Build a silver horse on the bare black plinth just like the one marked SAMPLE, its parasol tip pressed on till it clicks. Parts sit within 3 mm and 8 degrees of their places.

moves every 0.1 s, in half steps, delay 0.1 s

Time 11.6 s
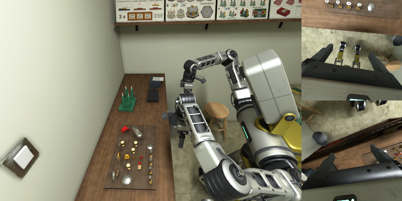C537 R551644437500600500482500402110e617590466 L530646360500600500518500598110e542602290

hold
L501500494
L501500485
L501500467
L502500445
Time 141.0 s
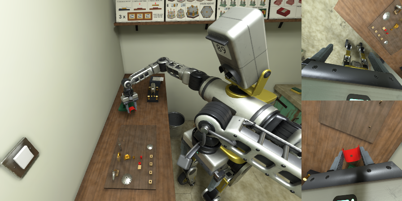C537 R460677448508599486414500450049e517605483 L529615304500600500453500588110e585575260

R540472591500518500500e575506537
R542474592500518500500e572510531
R543474590498518499500e570512525
R542478592499518497500
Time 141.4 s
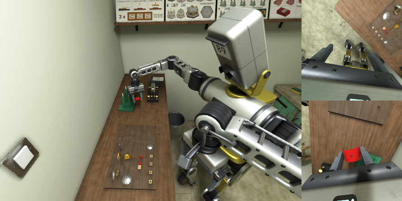C537 R470670468506599484407499462049e534606492 L529615304500600500453500588110e585575260

R541480594501518498500
R541482594502520501500
R544484593500520500500
R544486593500520500500e544506506
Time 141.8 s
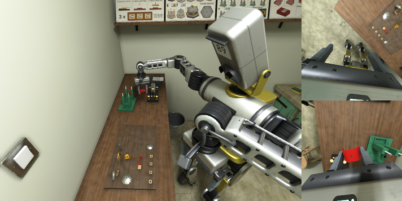C537 R479666489503599483403499477049e548607496 L529615304500600500453500588110e585575260

R543490594500518500500e538508503
R543494594501518498500e526506502
R541496594501520498500
R541504594500520500500
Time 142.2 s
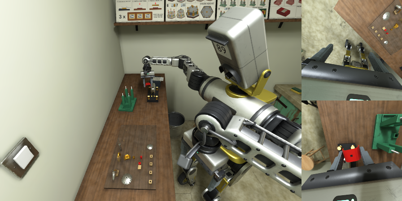C537 R489664510502598482400500491049e556609496 L529615304500600500453500588110e585575260

R540510591502518501500
R534520577502514501500
R526528557502512501500
R514528531
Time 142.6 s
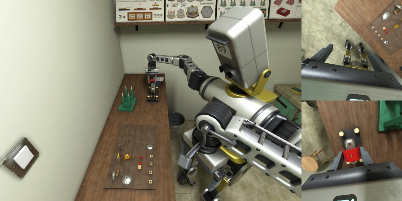C537 R498667528499598482400499504049e557608496 L529615304500600500453500588110e585575260

R505522513
R500512504501500498500
hold
hold
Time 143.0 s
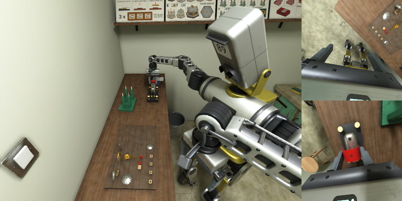C537 R499671531499598483400500506049e556609496 L529615304500600500453500588110e585575260

hold
R500508500
R498518499502502501500e503514499
R498520499
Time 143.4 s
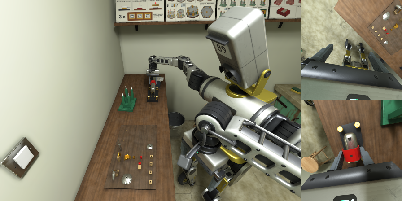C537 R499672531499599483400500506049e556609496 L529615304500600500453500588110e585575260

R500522500
R500528500
R500534500
R500530500
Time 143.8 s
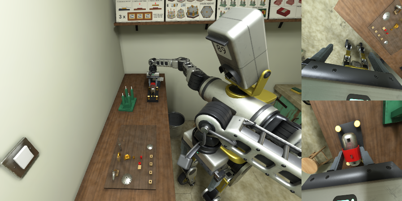C537 R499678531499599484400500507049e556612496 L529615304500600500453500588110e585575260

R500520500
R500510500
hold
hold
R500502500500500500510
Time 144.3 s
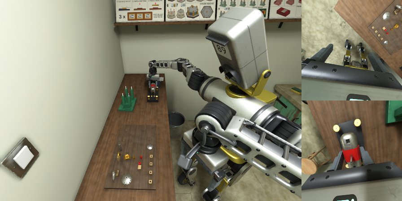C537 R499682531498599484400500507049e555613496 L529615304500600500453500588110e585575260

R500502500500500500509
hold
hold
R500498500
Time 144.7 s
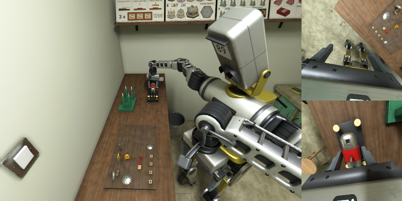C537 R498682531498599484400500507058e555613496 L529615304500600500453500588110e585575260

R500486500
R502472501
R502456501
R501442498
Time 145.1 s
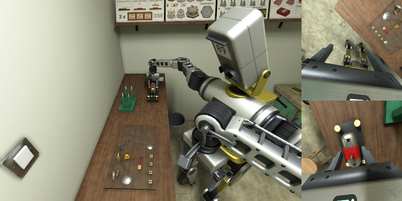C537 R499678531498599484400499507058e555612496 L529615304500600500453500588110e585575260

R500438500e505486503
R499442497500500500494
R493456474500506500500
R488474447498512499494
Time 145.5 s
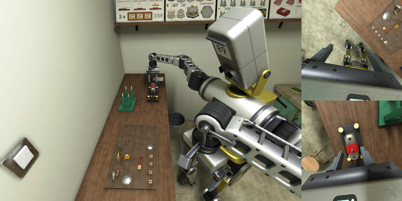C537 R498665530498599484400499507052e557608496 L529615304500600500453500588110e585575260

R481488421498516499500
R475498405500520500496
R473506396500522500500e523510498
R474510394497522501500e512512499
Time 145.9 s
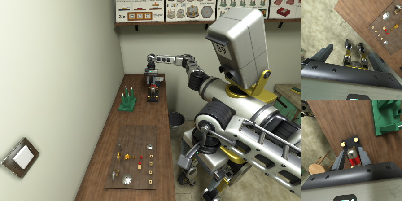C537 R494663512496599485402500521042e563607496 L529615304500600500453500588110e585575260

R473512396497522501500e500504500
R473514396498524499500e491504500
R473516396498524499500
R473516396497522501500
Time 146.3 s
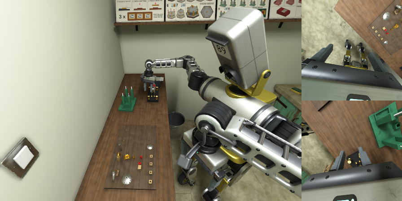C537 R487665489493599485407500538042e564609496 L529615304500600500453500588110e585575260

R475518396497522501500
R475516396498524499500e456498499
R474518398500524500500e446502496
R472518397500522500500e436496493
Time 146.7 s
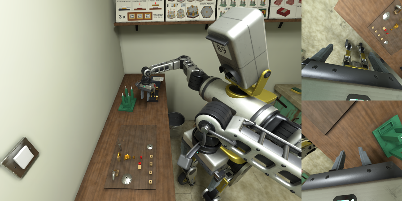C537 R481669466491599486415500553042e556608496 L529615304500600500453500588110e585575260

R474518398498522499500e430496488
R474520398497522501500
R474520398499522502500
R476522399500524500500
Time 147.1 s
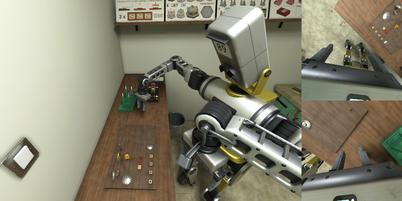C537 R475674443488599487425500566042e540607494 L529615304500600500453500588110e585574260

R474522398498524499500
R474522398498522499500
R476522399500522500500
R474522398499524502500
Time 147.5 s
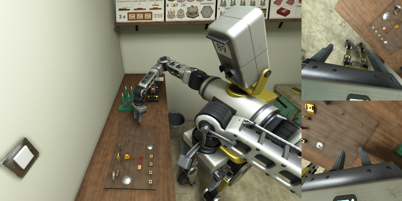C537 R469679420487599489438500578042e519604484 L529615304500600500453500588110e585574260

R473524400499524502500
R473524400500522500500
R475524401500522500500
R476526399497522501500
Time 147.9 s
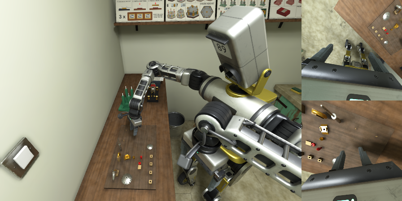C537 R463684398485599492452500588042e500605467 L529615304500600500453500588110e585574260

R475528401497522501500
R475528405500520500500
R478528418500518500500
R483526434499516502500
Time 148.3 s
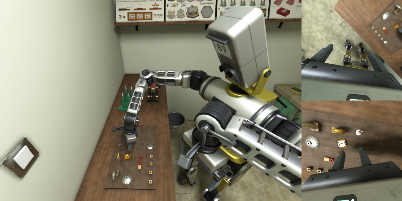C537 R458691376484599494467500594042e489609445 L529615304500600500453500588110e585574260

R490520457499510502500
R494514477499504502500
R496508489
hold
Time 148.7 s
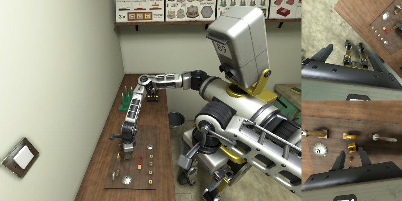C537 R456695367483598495474500596042e487613433 L529615304500600500453500588110e585574260

R500500500500500500500
hold
R499502502500500500497
R499508502
R500516504
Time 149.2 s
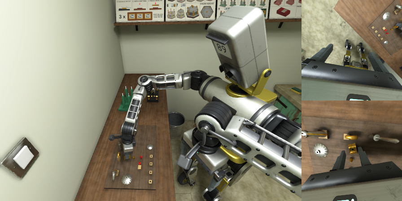C537 R456695367483598495474500596039e487613433 L529615304500600500453500588110e585574260

R501526503e499508493
R499530502e498506490
R497524501500502500500e500512491
R499516502e501510494
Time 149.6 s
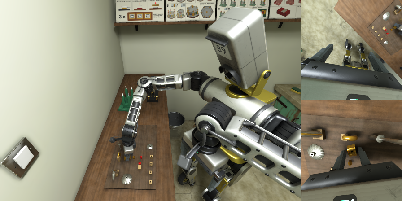C537 R455701368483598495474500596039e487615432 L529615303500600500453500588110e585575260

R502510501
hold
hold
R500498500500500500494
hold
